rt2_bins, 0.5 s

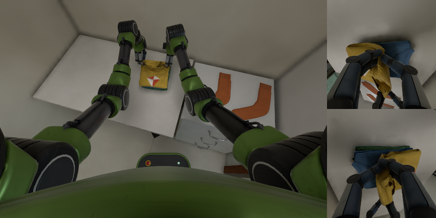R 702 -29 887, -19 13 -97, -98 3 20, 0, tips 0 -4 142, 12 2 143, -12 11 147. L 717 128 889, -23 -6 -97, 92 -33 -20, 0, tips 0 6 142, 12 -6 144, -12 -11 146. Base. Camera 95 0 1572, 40 0 -92, 0 -100 0

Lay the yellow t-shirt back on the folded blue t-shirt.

0 143 126 112 128 129 124 255 128 128 128 128 128 128 128 128 128 140 127 112 128 130 133 255 128 128 128 128 128 128 128 128 128 128 128 128
